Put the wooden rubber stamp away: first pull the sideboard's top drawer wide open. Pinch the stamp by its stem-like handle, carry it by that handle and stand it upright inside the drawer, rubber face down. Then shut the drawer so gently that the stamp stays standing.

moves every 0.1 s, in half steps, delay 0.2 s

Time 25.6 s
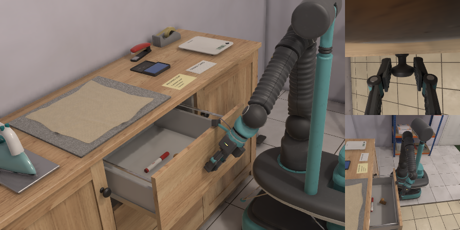C531 R513728544439579498554544572033e603641614

R425498558503504505500
R425498558
R427498558
R427498558
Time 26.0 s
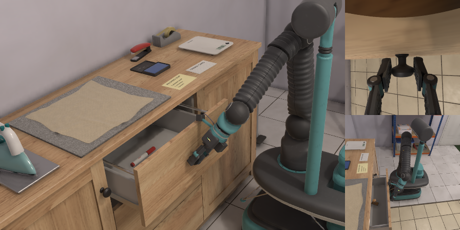C531 R499728555436577501554544572033e600642614

R427498556502502502500
R432498553
R439498548
R450498540
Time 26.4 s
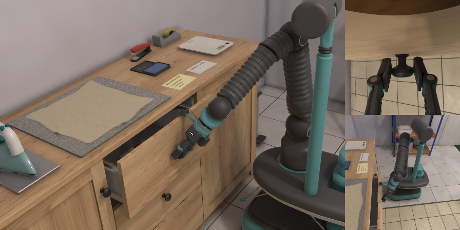C531 R485728565436577501554544572033e595642614

R460498533
R469498525
R474498520
R478498519
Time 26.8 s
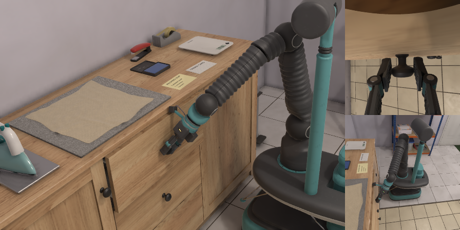C531 R476728572436577502554544572033e590643614

R479498517
R481498515
R483498515
R486498512
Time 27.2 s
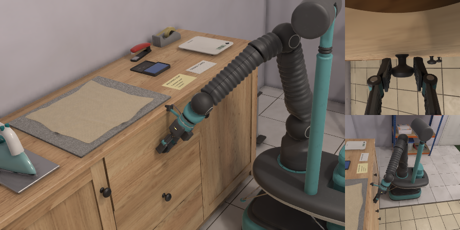C531 R473728575436577502554544572033e588644614

hold
hold
R495498503
R502498500502500502526
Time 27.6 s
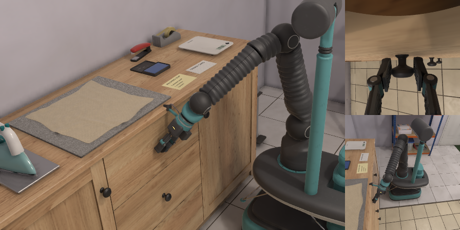C531 R471728576436577502554544572033e588644614

R502498500
hold
R502498502
R502498500
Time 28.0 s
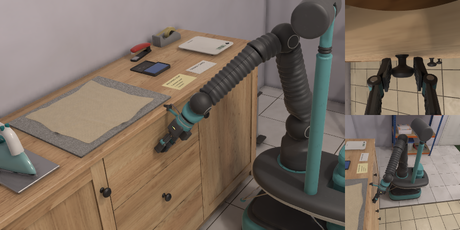C531 R471728576436576502554544572033e588644614

hold
R502498498500502500517
R507494497
R515488495500500500500
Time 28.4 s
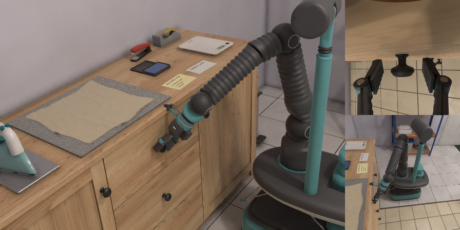C531 R472728576435576502554544572061e588644614

R530478491
R545468488
R562458481
R571452478
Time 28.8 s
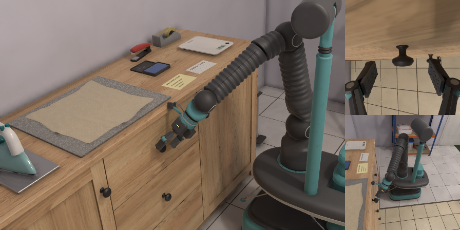C531 R476724574435576503554544572076e591643615

R565454479
R554462483
R537474486
R522484492
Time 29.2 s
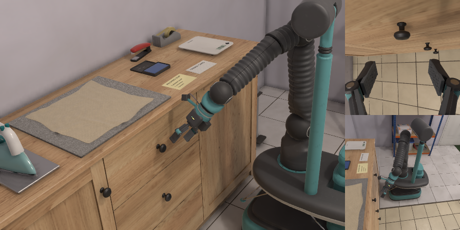C531 R490715570435576503554544572076e603641619

R509494495
R504498499
hold
hold
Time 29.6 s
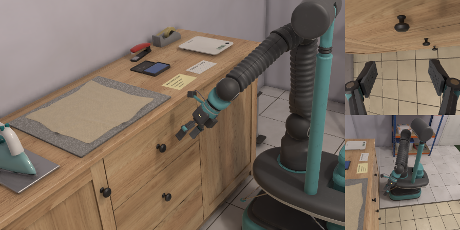C531 R494712568435576503554544572076e607640621

hold
hold
hold
hold
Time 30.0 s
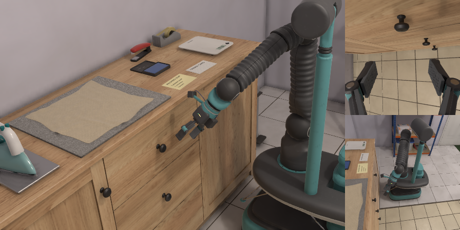C531 R494712568435576503554544572076e607640621

hold
hold
hold
hold
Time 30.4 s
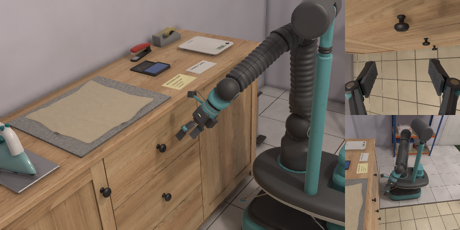C531 R494712568435576503554544572076e607640621

done
